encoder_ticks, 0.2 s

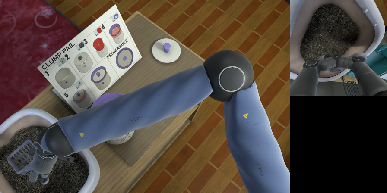R joints 123 16 -116 99 -43 21 52, 795 154 190, 14 40 -91, -66 72 21, 0, tips 0 -4 165, 15 -26 117, -15 31 178. Torso joints 532. Base. Camera 444 -28 1173, 30 -26 -92, -65 -76 0
3448,2233,726,3177,1563,2290,2643,0,0,-4,165,15,-26,117,-15,31,178,532,0,0,2048

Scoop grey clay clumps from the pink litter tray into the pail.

3440,2205,731,3081,1524,2443,2629,0,0,3,162,15,-26,117,-15,14,173,532,0,0,2048
